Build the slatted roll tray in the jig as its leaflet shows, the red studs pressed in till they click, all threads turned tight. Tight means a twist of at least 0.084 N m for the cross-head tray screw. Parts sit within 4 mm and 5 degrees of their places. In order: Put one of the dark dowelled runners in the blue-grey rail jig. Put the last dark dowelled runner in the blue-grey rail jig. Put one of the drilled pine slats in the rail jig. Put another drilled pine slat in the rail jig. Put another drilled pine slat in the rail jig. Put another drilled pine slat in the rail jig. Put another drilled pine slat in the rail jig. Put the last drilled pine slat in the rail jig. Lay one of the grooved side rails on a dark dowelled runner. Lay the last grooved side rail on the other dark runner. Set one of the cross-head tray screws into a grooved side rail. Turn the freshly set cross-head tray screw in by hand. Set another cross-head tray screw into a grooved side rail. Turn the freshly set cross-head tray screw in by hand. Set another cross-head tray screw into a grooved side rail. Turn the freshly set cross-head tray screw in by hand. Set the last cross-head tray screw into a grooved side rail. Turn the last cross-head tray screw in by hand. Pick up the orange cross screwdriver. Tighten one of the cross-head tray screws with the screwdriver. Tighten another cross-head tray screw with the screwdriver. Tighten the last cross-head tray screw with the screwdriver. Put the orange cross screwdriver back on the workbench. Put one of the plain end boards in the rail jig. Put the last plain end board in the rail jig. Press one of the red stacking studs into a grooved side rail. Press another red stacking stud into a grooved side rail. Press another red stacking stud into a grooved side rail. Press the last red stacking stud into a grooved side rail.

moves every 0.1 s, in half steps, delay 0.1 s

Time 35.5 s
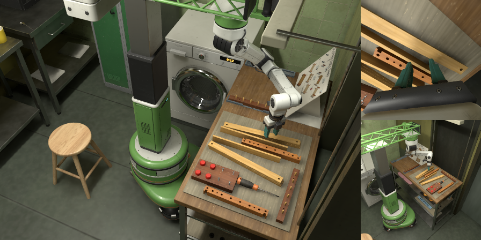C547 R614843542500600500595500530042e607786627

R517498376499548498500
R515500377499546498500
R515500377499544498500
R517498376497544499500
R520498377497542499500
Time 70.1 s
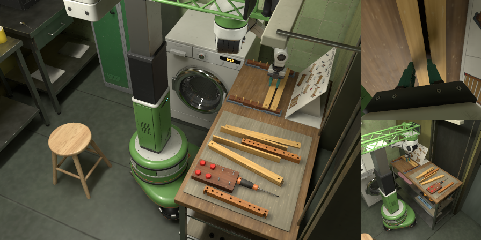C547 R638854651500600500592500460033e574746670

hold
R499500498500500500500
hold
hold
hold
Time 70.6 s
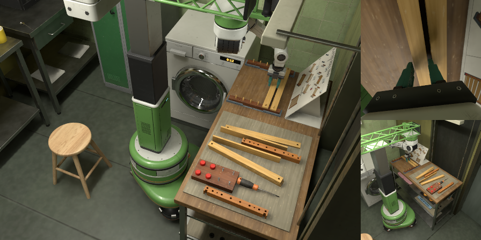C547 R638854651500600500591500459038e574746671

R500498500
R498490501500500500506
R498476501
R495460487500494500500e500466507
R487446463500486500500
R478450432500474500500
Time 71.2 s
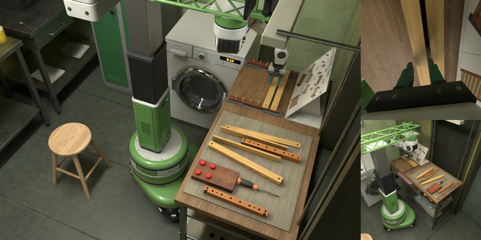C547 R637848649500600500593500462043e574743671

R469474404500460500500
R463492387500450500500
R460498382500446500500
R461500384498442501500
R462500385498438501500
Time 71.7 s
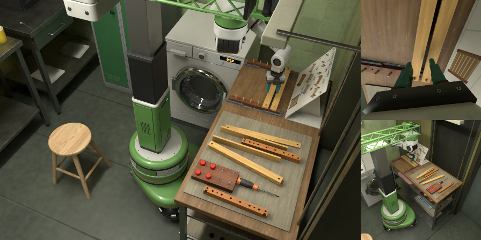C547 R628842622501600500600499501044e575741671

R463500387500436500500
R465500390500436500500
R465500390498436501500
R461500388499436503500
R461500384501436502500
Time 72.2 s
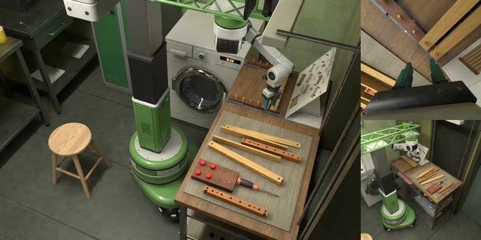C547 R619843593500600500583500556044e580760664

R463500382500440500500
R462502385500442500500
R461506388500446500500
R468522403500454500500
R476544433500468500500
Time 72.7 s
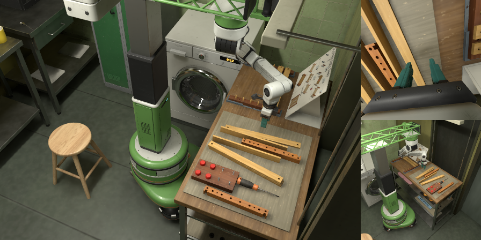C547 R609844562500600500544500590044e586786645

R488554463500482500500
R496548486
R500530496
R500512500
hold
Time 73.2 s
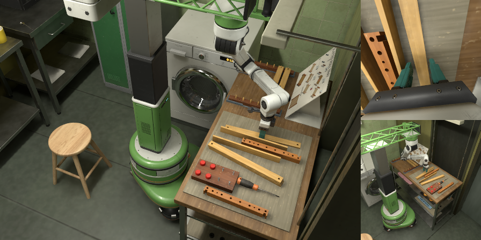C547 R606854555500600500533500594044e584795635

hold
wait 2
R498506501
R498510501
R498510501
R500506500
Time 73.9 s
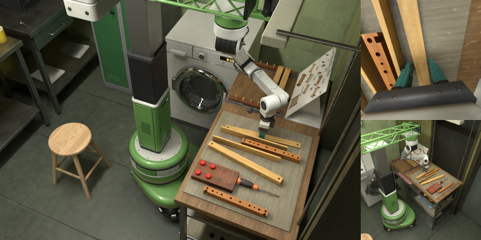C547 R606856556500600500533500594044e584795636

R500506500
R500508500
hold
hold
R500500500
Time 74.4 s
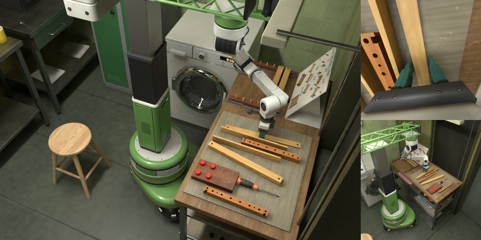C547 R606858556500600500533500594044e583795636

R500500500500500500460
R500500500500500500460
R498500501500500500460
hold
hold
R500498500500500500462
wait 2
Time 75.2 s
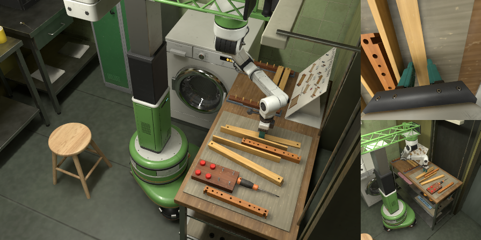C547 R606858556500600500533500594033e583795636

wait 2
R500484500
R501462502500502500500
R504434519500514500500
R507418540500528500500e518456543
R517438576500546500500e508428572
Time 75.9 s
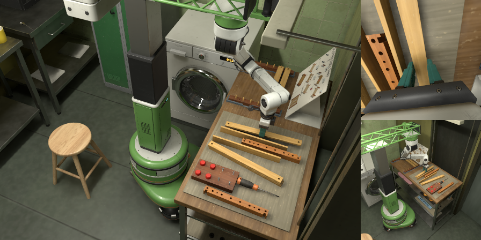C547 R607850557500600500537500593033e585792638

R524470607500556500500
R528492625500560500500
R525498629501562502500
R526500631501564502500
R527498628500566500500
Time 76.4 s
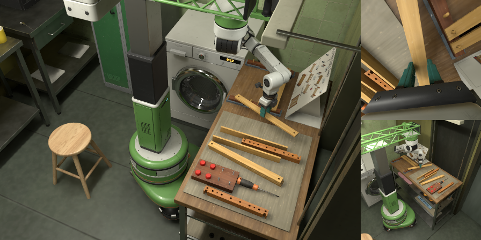C547 R612842584500600500577500564033e583767660

R528498625500568500500
R526498622500570500500
R527500624500568500500
R529500627499566498500
R528498630499564498500
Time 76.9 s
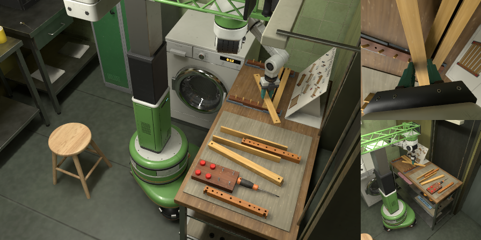C547 R620842617500600500600500508033e576739672

R528498630502558499500e462470511
R527502624502546499500e451508508
R523510610500532500500
R514518575500518500500
R508524537502508499500
